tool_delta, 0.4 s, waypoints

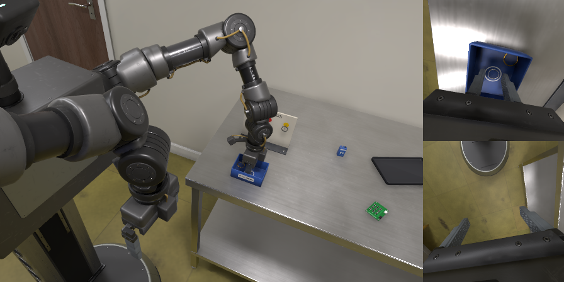R -84 533 322, 0 100 0, 48 0 88, 110. L 189 806 745, 0 100 0, 40 0 91, 36. Base. Camera 827, 4 67 74, 100 -6 0

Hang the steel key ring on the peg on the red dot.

R500500500 L500500506500499500500 B500500500
